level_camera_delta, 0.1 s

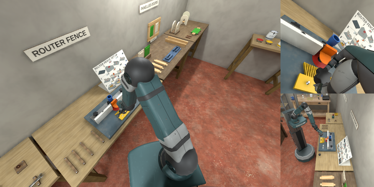R -151 783 451, -1 100 -1, -58 1 81, 23, tips 15 20 124, 15 73 125, 6 44 63. Base. Camera 925, 0 78 63, 100 0 0

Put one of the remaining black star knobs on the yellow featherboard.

R499506501500500500485t501511498i501491498m500500500 B500500500
